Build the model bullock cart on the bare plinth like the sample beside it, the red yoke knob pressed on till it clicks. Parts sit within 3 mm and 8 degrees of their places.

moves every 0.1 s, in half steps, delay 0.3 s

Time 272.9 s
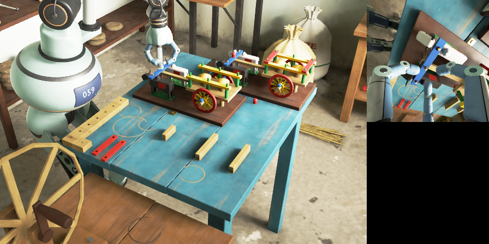C535 R473681593504600492586492449036t500474632i522513632m478513633e424546597

R455500408500500502500
R454500406502500502500
R455500408
R454500406500498502500
R454500404501498504500
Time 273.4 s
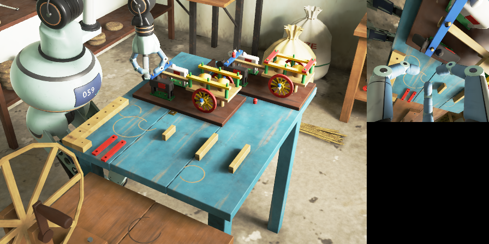C535 R462680570503600495586495449036t500474632i522513632m478513633e418544592

R455502408501500504500
R455504408
R455510408500500502500
R455518408501500504500
R456532412501500504500
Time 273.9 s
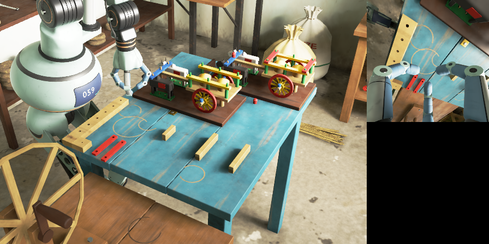C535 R450681545502600497586497449036t500474632i522513632m478513633e418546584

R461544419500500502500
R465550428500500502500
R473550443500500502500
R481538463
R489524480
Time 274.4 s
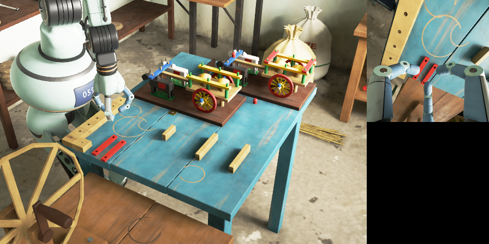C535 R438690522501600500586499449036t500474632i522513632m478513633e421554566

R496510491
R497504497
hold
hold
hold
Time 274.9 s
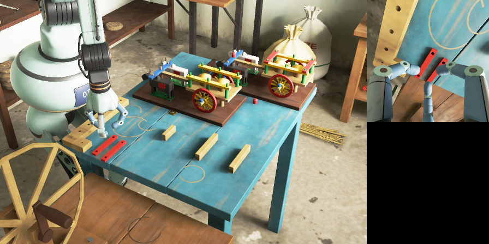C535 R435695516500600500586500450036t500474632i522513632m478513633e422558559

hold
R502518500
R502534498
R502542498
R500540500502502500500
R500534500
R500528500
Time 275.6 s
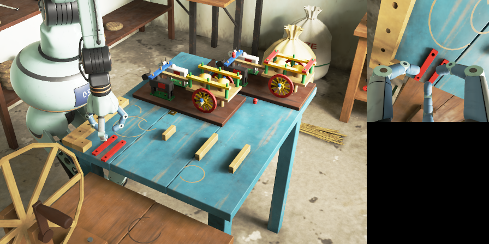C535 R436700516500600500586500450036t500474632i522513632m478513633e424562555

R500524500
R500522500
R500514500
hold
Ri500500501
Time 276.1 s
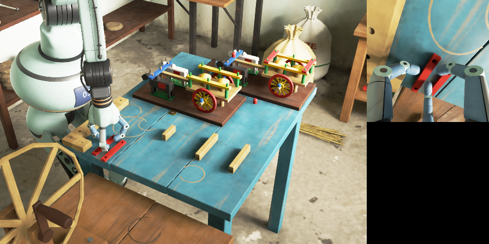C535 R436709516500600501586500449036t500474632i522513632m478513633e427567550

Rt500500501
Rt500505501i497498501m503498501
hold
Ri496497500m504498500
R500504500t500503500i496497500m504498500
Rt500503500i496497500m504498500
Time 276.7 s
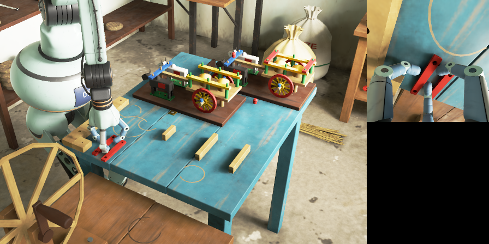C535 R436709516500600500586500449030t500478632i520512632m479512632e427567550

Ri496498500m504498500
Rt500498501i500500501m504498501
Rm504497500
hold
Rt500498500m504497500
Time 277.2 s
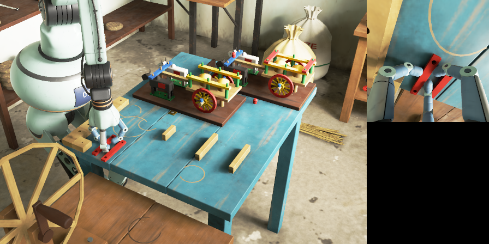C535 R436709516500600500586500449022t500480632i516509632m484510632e427567550

Rt500501500i499500500m500499500
Rt500503499i497498498m502498498
Rt500506498i494497497m504497497
Ri494496497
hold
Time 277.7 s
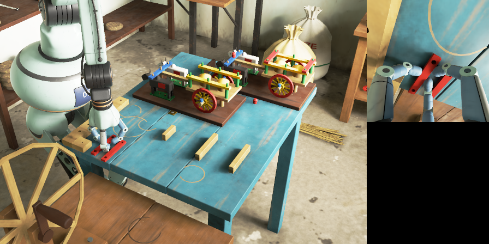C535 R436709516500600500586500449020t500479632i515509632m487508632e427567550

Ri498496499m503496498
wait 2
R503486503
R508466506
R518446514
R528430524t500505497i499496498m502495497
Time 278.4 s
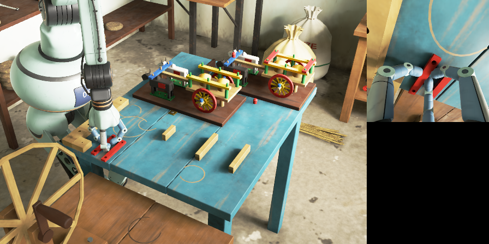C535 R436709516500600501586500449016t500480632i512508631m489508631e426567551

R536420531
R539412536t500505498i497497497m503496497
R544412539
R547418543
R556428549
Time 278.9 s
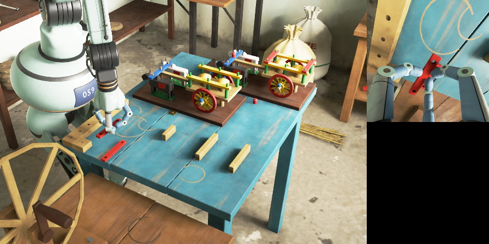C535 R442692522500600500586500449015t500480632i512508631m490508631e423554567

R564444557
R572464564
R577480567i499497499
R579492570
R577498571
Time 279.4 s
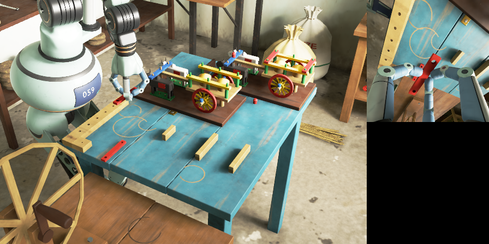C535 R457672536500600500586500449015t500480632i511508630m490508631e420547583

R579502570502498498500
R579502570
R579502570
R580502572
R580502572
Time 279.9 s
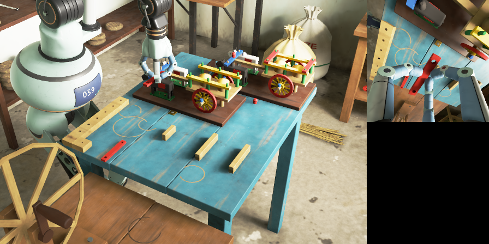C535 R478671554500600500586500450015t500480632i511508630m490508631e426548587

R577502569
R569500560
R557500551
R536500533
R518500516
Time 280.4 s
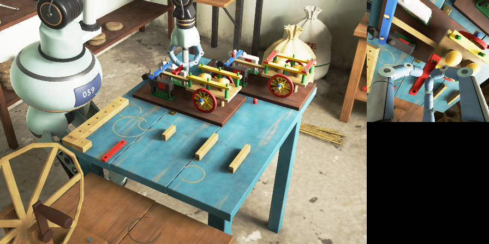C535 R500671573500600500586500450015t500480632i511508630m490508631e437553591

R508500506t500505497i500496499
hold
Rt500505498i498497498
hold
hold
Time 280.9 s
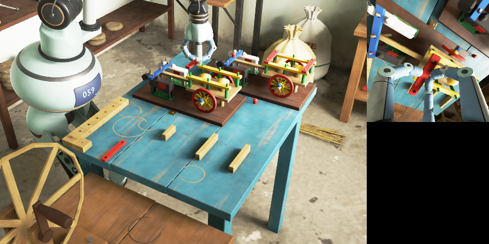C535 R507671580500600500586500450015t500480632i511508631m490508631e440554592

R502506500501500496500
R503514497502502489500
R503516495502504489500
R501516496502504491500
R502516498501502494500
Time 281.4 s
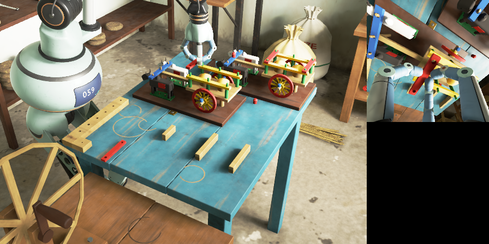C535 R507672580503600501586498449014t500480632i511508630m491508631e439554591

R500516500
R500516500500496500500
R500514500
R500508498500498500500
hold
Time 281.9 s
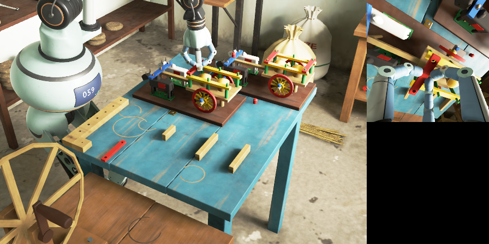C535 R508676579508600501585494448014t500480632i510508630m491508631e440555591

R500500500
hold
Rt500503498i499498499m502497498
Rt500501500i500499500m501499500
Rt500499500i501501500m499501500
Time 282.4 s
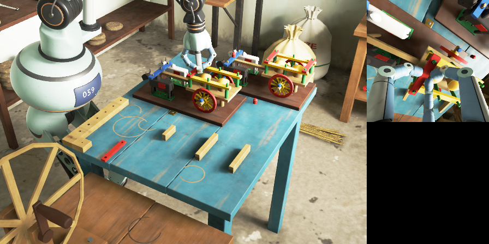C535 R508678579508600502586494449014t500480632i510508630m491508631e441555590

Rt500497500i503502500m497502500
Rt500495500i505503500m495502500
Rt500492500i509504501m488505501
Rt500497500i509503502m490504501
Rm492502501
